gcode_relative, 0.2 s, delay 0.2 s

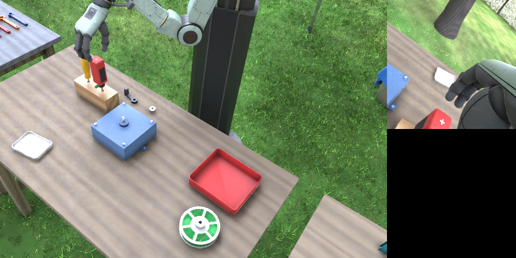R 332 -416 260, 2 0 -100, 90 -43 2, 58, tips 19 18 149, 31 95 150, 8 94 150, -14 48 79. Camera 1288 113 1021, -67 -10 -74, -22 97 7

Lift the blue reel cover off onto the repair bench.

G91 G1 X0.2 Y-0.3 Z0.0 A0.0 B0.0 C0.0 S61.2
M100 (thumb) 0.1 -8.5 1.5
M100 (index) -3.5 10.3 1.5
M100 (middle) -0.5 -14.3 -9.5
